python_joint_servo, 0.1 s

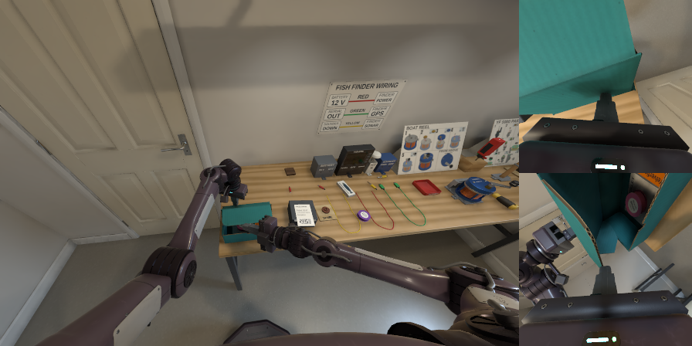R joints 21 50 -67 109 0 -4 -25, 459 -1 188, 54 77 -34, -53 -1 -85, 0. L joints 41 -9 -10 51 -39 -91 30, 608 42 141, 2 0 -100, 40 92 1, 0. Torso joints 889. Base. Camera 137 -12 783, 71 -8 -70, -12 -99 0
right.servo_j([0.363, 0.867, -1.162, 1.906, -0.001, -0.069, -0.428])
right.gripper.move(0.000)
left.servo_j([0.710, -0.164, -0.179, 0.882, -0.687, -1.584, 0.516])
left.gripper.move(0.000)
torso.move(0.889)
base.move(0.000, 0.000, 0.000)

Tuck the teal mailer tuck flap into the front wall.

right.servo_j([0.357, 0.835, -1.170, 1.844, 0.011, -0.039, -0.448])
left.servo_j([0.708, -0.164, -0.183, 0.874, -0.685, -1.580, 0.515])
